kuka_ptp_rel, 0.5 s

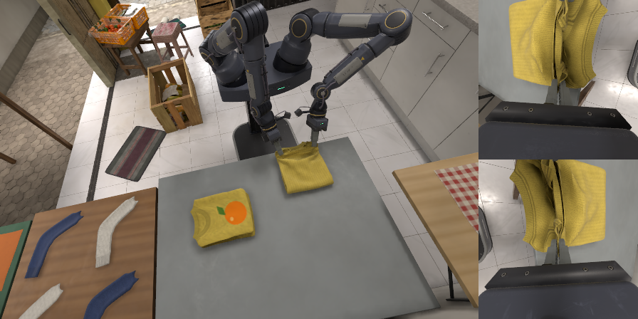R joints -36 64 -24 118 -4 -25 -65, 473 -33 49, 52 21 -83, 85 0 53, 4. L joints 38 67 42 122 -140 46 12, 474 121 49, 52 -21 -83, -85 0 -53, 4. Torso joints 571. Base. Camera 998 -206 911, -53 -1 -85, 20 97 -14

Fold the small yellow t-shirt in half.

R: PTP_REL {A1 -0.18, A2 -0.68, A3 0.68, A4 1.32, A5 -0.12, A6 1.30, A7 0.44}
R: GRIP(2.3)
L: PTP_REL {A1 -0.67, A2 -0.94, A3 -0.36, A4 1.12, A5 3.13, A6 -0.12, A7 -0.37}
L: GRIP(0.9)
